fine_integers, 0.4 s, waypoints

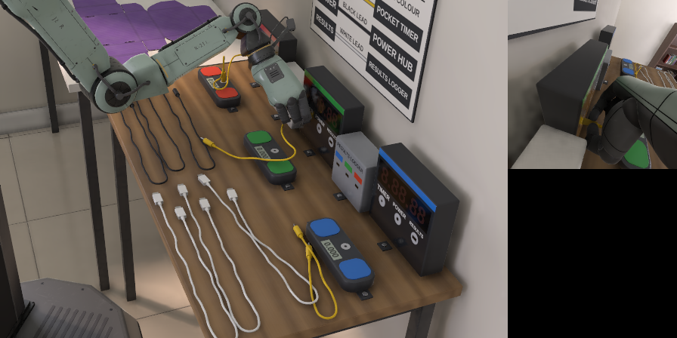R 608 317 840, 33 20 -92, 51 -86 0, 0, tips 20 41 129, 25 64 132, 8 54 76, -14 52 67. Base. Camera 747 -1124 1702, -14 81 -57, 98 19 4
60823,31694,83975,-28766,-7809,-5809,0,2000,4084,12893,2496,6366,13247,838,5447,7550,-1370,5155,6747,0,0,0

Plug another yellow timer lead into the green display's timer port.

57898,29960,84871,-28115,-9206,-5820,0,1981,4014,12882,2454,6567,13281,838,5447,7650,-1370,5155,6847,19,0,2
